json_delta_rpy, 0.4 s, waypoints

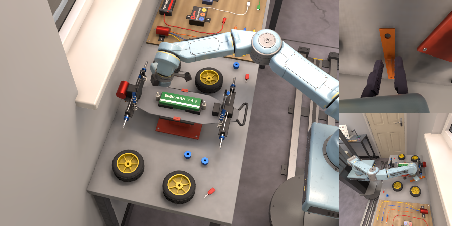R 753 -90 30, 17 12 -98, -60 80 0, 24. Base. Camera 466 809 1301, 15 -53 -83, -97 -25 -2

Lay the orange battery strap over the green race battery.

{"arm": {"position": {"x": 12.6, "y": -1.6, "z": -9.7}, "rotation": {"roll": 0.2, "pitch": -0.1, "yaw": 0.1}, "grip": 0.01}, "base": {"forward": 0.1, "left": 0.1, "turn_left": 0.0}}
